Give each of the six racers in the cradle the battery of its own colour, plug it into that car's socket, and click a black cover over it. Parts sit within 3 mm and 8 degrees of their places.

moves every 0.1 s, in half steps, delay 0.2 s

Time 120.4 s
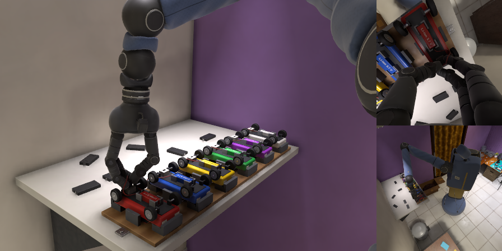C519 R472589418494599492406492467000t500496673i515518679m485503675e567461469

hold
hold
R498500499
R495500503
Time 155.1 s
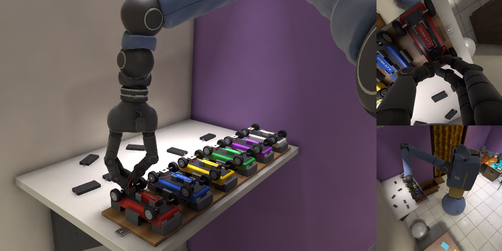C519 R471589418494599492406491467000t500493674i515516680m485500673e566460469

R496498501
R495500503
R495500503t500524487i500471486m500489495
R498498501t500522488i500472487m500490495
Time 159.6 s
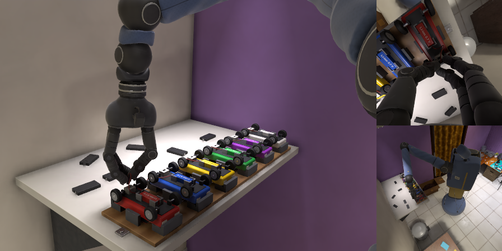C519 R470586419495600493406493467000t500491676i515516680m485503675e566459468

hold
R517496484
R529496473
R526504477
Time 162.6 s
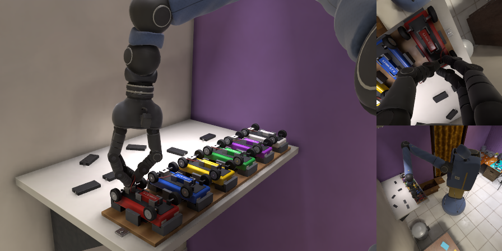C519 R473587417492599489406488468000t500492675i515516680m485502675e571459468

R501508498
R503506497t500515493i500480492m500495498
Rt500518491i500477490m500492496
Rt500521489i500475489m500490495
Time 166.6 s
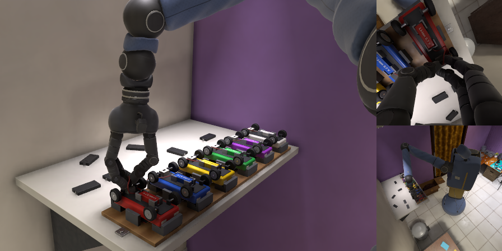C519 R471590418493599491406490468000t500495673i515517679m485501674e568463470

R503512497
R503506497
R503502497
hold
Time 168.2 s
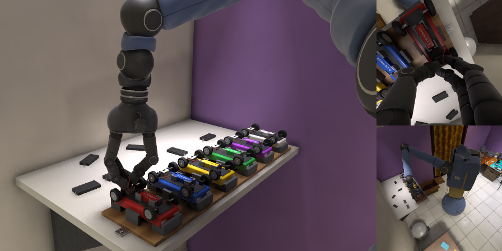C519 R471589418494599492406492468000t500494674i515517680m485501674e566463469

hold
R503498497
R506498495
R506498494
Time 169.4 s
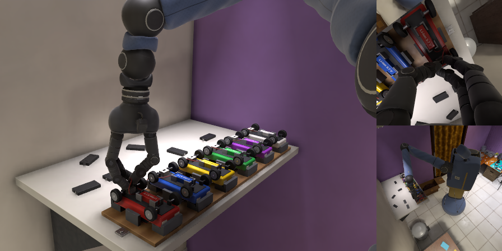C519 R471589418494599492406492468000t500495674i515517680m485501674e567463469

R497500503
R498500501t500523487i500470486m500487494
R498498501t500521488i500471487m500489494
Rt500524486i500469485m500486493
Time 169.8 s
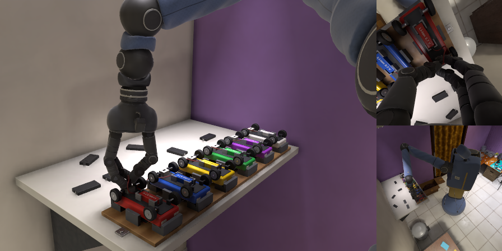C519 R470589419494599492406492468000t500495674i515517680m485501674e566463470

Rt500527483i500466483m500484491
hold
hold
R503500497
R506500494
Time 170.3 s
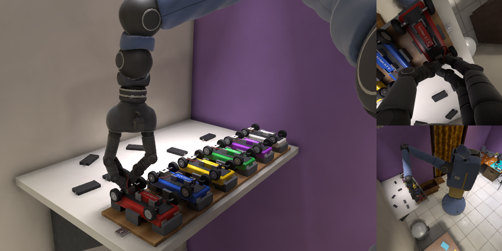C519 R470589419494599492406492468000t500494674i515517680m485501674e566463470

hold
hold
R503500497
hold
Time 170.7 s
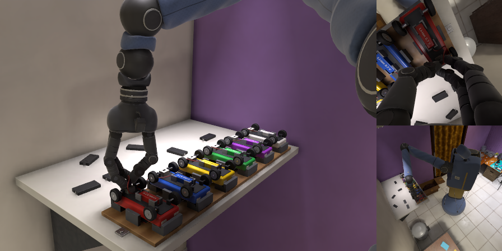C519 R471589418494599492406492468000t500495674i515517680m485501674e566463470

R503498497t500525485i500468485m500486493
R501486498t500522488i500471487m500488494
R496474501502500499500t500519489i500473488m500490495
R475476505t500515492i500476490m500494497
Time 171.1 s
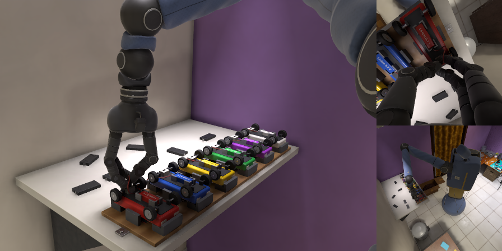C519 R471588418494599492406492468000t500494674i515517680m485501674e567462469

R455490509500498500500t500510495i500481492m500498499
R448506511495496503500t500505498i500485495m500502501
R457514510490496505500
R475516505486496506500i500486495
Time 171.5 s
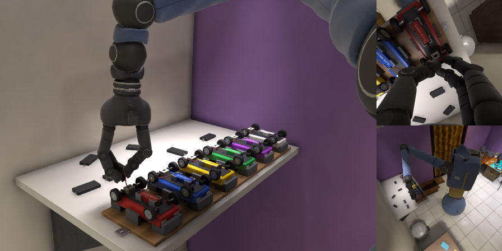C519 R464586420494600492406492467000t500493674i515517680m485502674e561465470

R491516501483494507500
R496518501483494509500
R496518501483494509500
R495520503483494509500
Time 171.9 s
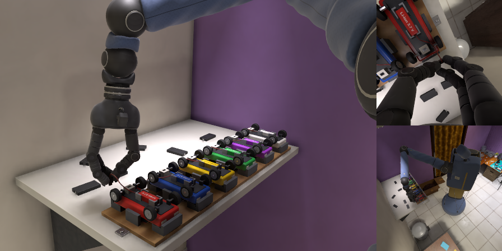C519 R459590421490597479408483465000t500493675i515517680m485503675e565471472

R497520503483494507500
R498522501485494508500
R498526499489496507500
R501528498494498505500
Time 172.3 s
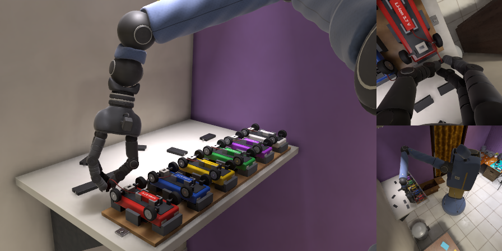C519 R458595421487594468411475463000t500493675i515517680m485503675e569474473

R502524499
R502512499
hold
hold
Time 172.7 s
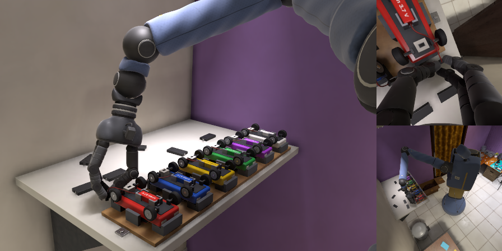C519 R457601422485592464412471463000t500493675i515517680m485503675e569476474

Rt500504498i500490496
Rt500501499i500497499
Rt500499500i500501500m500501500
Rt500498500i500502500m500503500
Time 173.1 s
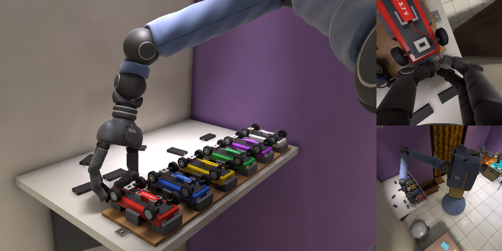C519 R457601421485592464412471463000t500492675i515517680m485502675e569476474

Rt500497500i500503499m500504500
Rt500495500i500503499m500506501
Rt500492501i500502498m500510502
Ri500499499m500510503
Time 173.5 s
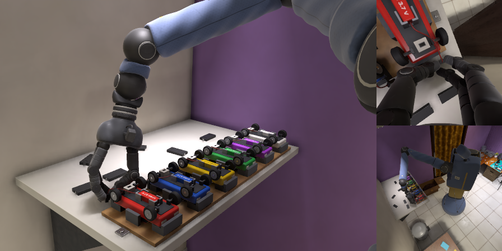C519 R457601421485592464412471463000t500490675i515520680m485505674e569476474

Rt500495502i500497499m500508503
Rt500497501i500497499m500505502
Rm500503501
hold
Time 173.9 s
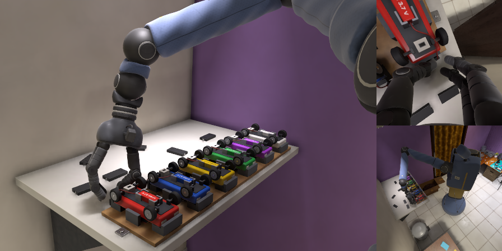C519 R457601421485592464412471463013t500482677i515519679m485516678e569476474

Rt500499500i500499500
Rm500501500
R501494498t500498500
R495490503
R489486507t500499500
R480476511
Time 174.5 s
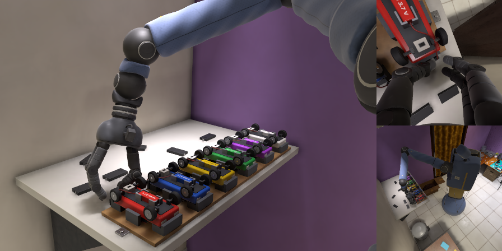C519 R456600422485592464412471463015t500480676i515518678m485517678e569476474

R475468513502498501500t500501500
R485474514509490499500e479500500
R499486516519480500500e473498498
R504492516525474499500e469500499
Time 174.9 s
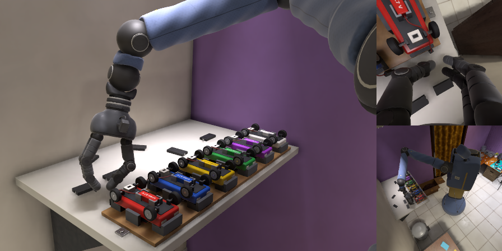C519 R453595425486593466413472459014t500481676i515518678m485517678e567477474

R505492516526472497500e465498498
R507492519526472497500e461486492
R506492521526470496500e457476489
R506492521525472495500e455466484
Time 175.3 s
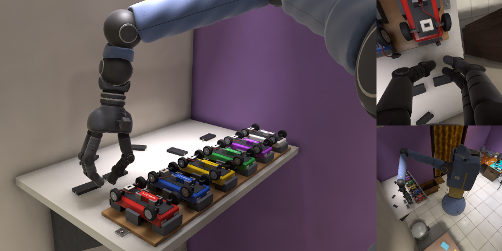C519 R454594431493598484424484436014t500481676i515518678m485517678e560475473

R505492518523474494500e452458479
R504492514518478495500
R504494507514484496500
R503496503507492498500
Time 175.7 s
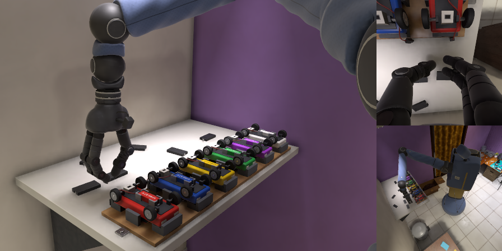C519 R455594435499600498437498423014t500481676i515518678m485517678e551466469

hold
R502498499500500500500
hold
R501496496t500496500i500504500m500504500
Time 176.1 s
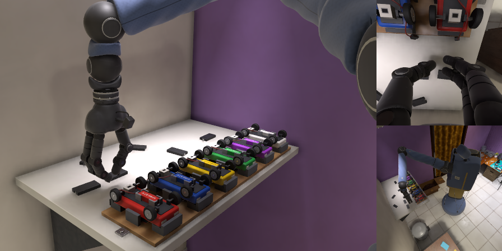C519 R455594435500600500439500421014t500481676i515518678m485517678e549464468

R491496483t500492500i500508500m500508500
R479496466
R466496452
R461496444
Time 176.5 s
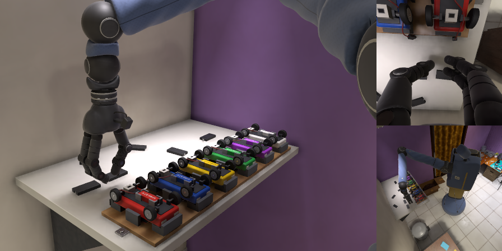C519 R451593431500600500439500421028t500474676i515524678m485524678e545463467

R459498442
R462496445
R470496455
R478496468
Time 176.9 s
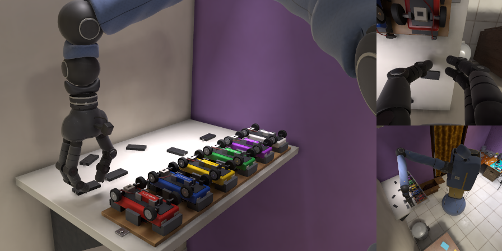C519 R444594421500600500438500421030t500473676i515526678m485525678e531457461

R491496483
hold
R502496499
hold
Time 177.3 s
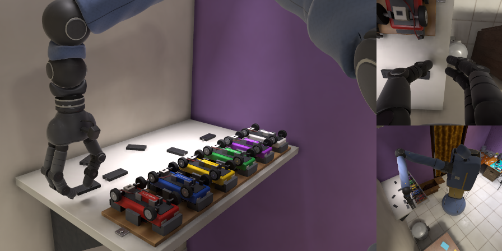C519 R440593417500600500438500421030t500473676i515526678m485525678e527456459

R504498499i500499500
R520502504493500502500
R537504509488500505500
R543506511486500504500
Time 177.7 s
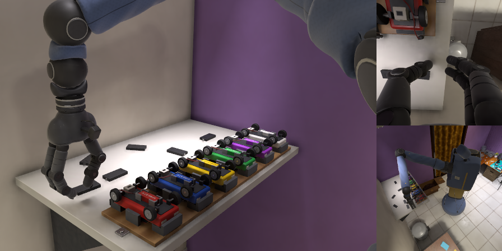C519 R442594417499600498438498421029t500473676i515525678m485525678e530458461

R537506509488500505500
R534506506489500503500e566572539
R534508504491500503500e564580536
R535512500491500503500e555558525
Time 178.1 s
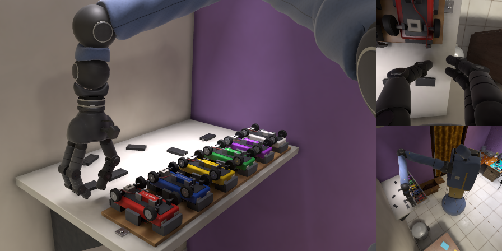C519 R450596419496599488439488422029t500473676i515525678m485525678e546472470

R534516498493500502500e542520513
R531518495496500501500e527506506
R524518491e513508504
R513510491
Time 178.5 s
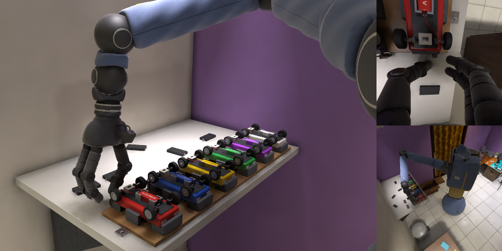C519 R457600418494598482439482422029t500473676i515525678m485525678e556479474

hold
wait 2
R502498499t500502500i500497500m500498500
Rt500505500i500494500m500495500
R500498500
